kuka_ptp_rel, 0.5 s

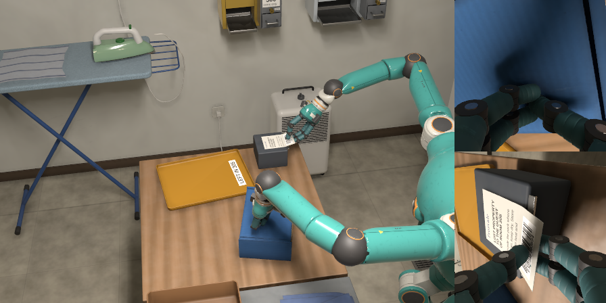R joints 119 108 -94 110 -73 34 -7, 591 -350 888, 61 36 -71, -61 -35 -71, 0, tips 0 -10 146, 12 8 147, -12 7 147. L joints 127 60 -83 78 -71 73 116, 643 113 899, 15 -30 -94, 34 91 -24, 0, tips 0 8 143, 12 1 144, -12 1 145. Torso joints 326. Base. Camera 449 1422 2197, 17 -77 -61, -98 -18 -4

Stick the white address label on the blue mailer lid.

R: PTP_REL {A1 0.12, A2 0.13, A3 0.16, A4 0.06, A5 0.08, A6 0.26, A7 0.01}
R: GRIP(0.0)
R: SET_thumb({thumb_x 0.0, thumb_y 11.8, thumb_z -5.4})
R: SET_index({index_x 0.0, index_y -9.6, index_z -4.4})
R: SET_middle({middle_x 0.0, middle_y -6.0, middle_z -4.0})
L: PTP_REL {A1 0.09, A2 0.01, A3 0.02, A4 0.03, A5 0.02, A6 0.07, A7 0.06}
